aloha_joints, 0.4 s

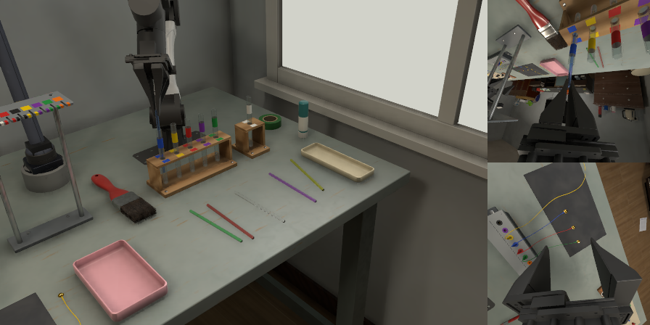R joints -28 -14 126 52 66 78, 336 -326 877, 40 24 -88, 90 -27 34, 75. L joints 35 -43 122 63 87 -2, 208 191 943, 48 -38 -79, 61 79 -1, 5. Camera 1036 -247 1343, -68 54 -50, 64 77 -4
[0.604, -0.753, 2.133, 1.100, 1.527, -0.040, 0.07, -0.494, -0.238, 2.196, 0.914, 1.159, 1.367, 1.00]

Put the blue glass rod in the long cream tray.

[0.604, -0.611, 1.772, 1.317, 1.527, -0.040, 0.05, -0.494, -0.238, 2.196, 0.914, 1.159, 1.367, 1.00]
